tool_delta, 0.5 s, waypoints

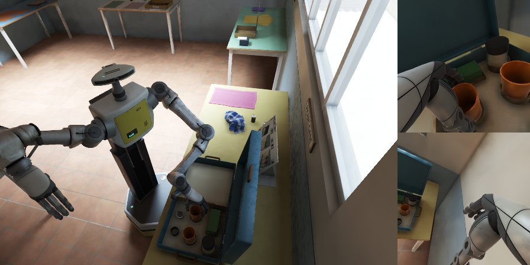R -501 674 372, 0 100 0, 76 0 -64, 104, tips 9 -10 133, 25 112 135, 7 113 135, -11 113 131. L -79 1245 586, -7 97 -25, -97 -1 25, 79, tips 11 -3 134, 25 -98 135, 7 -98 135, -11 -98 132. Base. Camera 1326, -3 71 70, 100 5 0

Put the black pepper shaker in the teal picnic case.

R500500500500500500500 L502500482500500500499t500500500i500501500m500501500r500499499 B500500500
